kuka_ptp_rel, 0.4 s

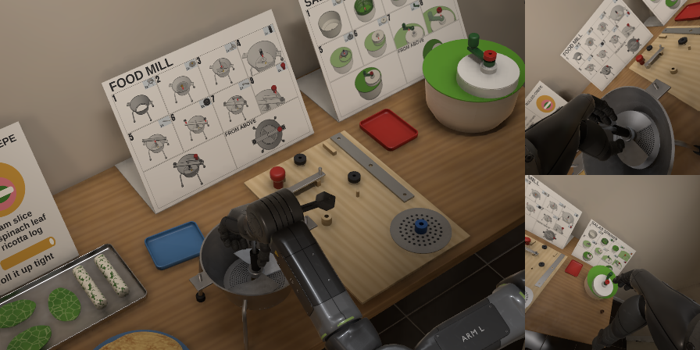R joints 138 14 -70 82 -90 111 -112, 436 -10 442, 0 0 -100, 100 0 0, 96, tips 15 -12 123, 21 106 124, 4 106 125, -13 107 122, -28 104 102. L joints 129 100 -98 95 86 -74 -7, 404 600 164, 2 7 -100, -100 -1 -2, 34, tips 15 -22 125, 22 -72 125, 4 -72 126, -13 -72 121, -27 -74 109. Torso joints 196. Base. Camera -566 945 1350, 67 -26 -70, -41 -91 -6

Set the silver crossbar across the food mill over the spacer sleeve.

L: PTP_REL {A1 1.66, A2 -6.43, A3 7.29, A4 -4.37, A5 2.45, A6 -9.22, A7 -1.02}
L: GRIP(37.1)
L: SET_thumb({thumb_x -0.1, thumb_y 2.0, thumb_z 0.0})
L: SET_index({index_x 0.0, index_y -1.1, index_z 0.0})
L: SET_middle({middle_x 0.0, middle_y -0.9, middle_z 0.0})
L: SET_ring({ring_x 0.0, ring_y -0.9, ring_z 0.0})
L: SET_little({little_x -0.2, little_y -1.8, little_z 0.0})
